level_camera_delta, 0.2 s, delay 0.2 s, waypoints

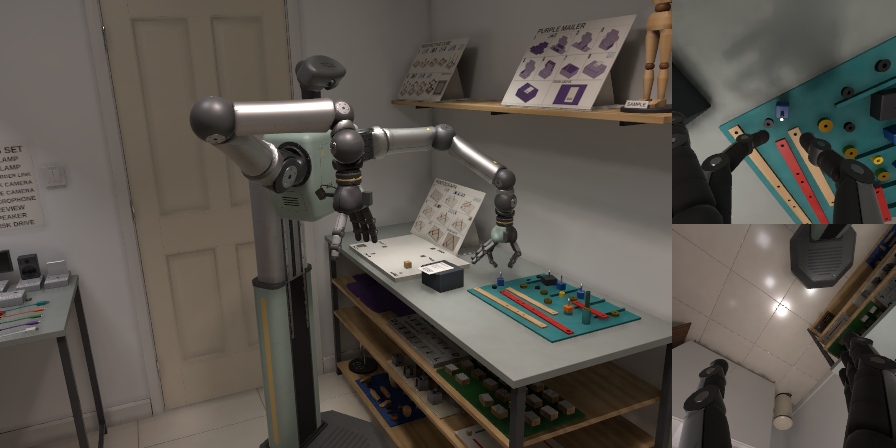R 16 396 1227, 0 100 0, 52 1 85, 126, tips 0 -75 145, 23 74 147, 0 74 147, -23 74 147. L 571 703 1860, -2 100 0, 98 2 -19, 34, tips 0 27 145, 23 -103 129, 0 -25 147, -23 -103 129. Base. Camera 800, -1 27 96, 100 5 0

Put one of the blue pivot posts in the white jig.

R499500500501500500500 L500504501500500500501t500500500i500500500m500499499r500500500 B500500500
